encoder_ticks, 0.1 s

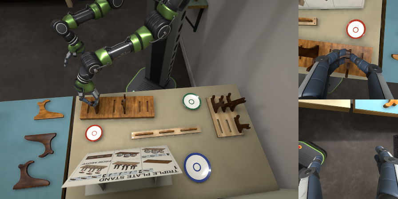R joints 16 2 90 25 -108 30, 486 -283 949, 33 -1 -94, 64 -73 23, 126, tips 0 -75 146, 12 74 147, -12 74 147. L joints -26 26 61 1 -49 143, 661 -11 995, 24 30 -92, 58 -81 -11, 3, tips 0 10 145, 12 -10 147, -12 -10 147. Torso joints 838. Base. Camera 836 407 1759, -41 -21 -89, -52 86 4
2235,2067,3067,2330,823,2387,126,0,-75,146,12,74,147,-12,74,147,1748,2347,2747,2062,1492,3670,3,0,10,145,12,-10,147,-12,-10,147,838,0,0,2048

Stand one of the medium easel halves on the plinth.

2235,2068,3067,2330,822,2387,126,0,-75,146,12,74,147,-12,74,147,1749,2351,2726,2070,1504,3674,0,0,-18,128,12,16,133,-12,17,132,838,0,0,2048
